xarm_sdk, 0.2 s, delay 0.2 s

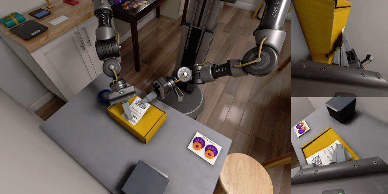R 695 27 83, 40 65 -65, 85 -53 -1, 0. L 603 37 88, 90 -37 -23, 24 -2 97, 0. Base. Camera 895 260 640, -47 -34 -82, -57 82 -2
right.set_servo_cartesian([694.8, 27.2, 82.6, -179.4, -49.7, 57.3])
right.set_gripper_position(0)
left.set_servo_cartesian([602.6, 37.4, 88.4, 103.3, 4.1, 68.6])
left.set_gripper_position(1)
base.move(0.0, 0.0, 0.0)

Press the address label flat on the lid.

right.set_servo_cartesian([695.3, 25.6, 76.7, -179.6, -49.7, 57.3])
left.set_servo_cartesian([602.8, 36.4, 88.7, 103.3, 4.1, 68.6])
left.set_gripper_position(115)
base.move(-0.2, 0.0, 0.0)
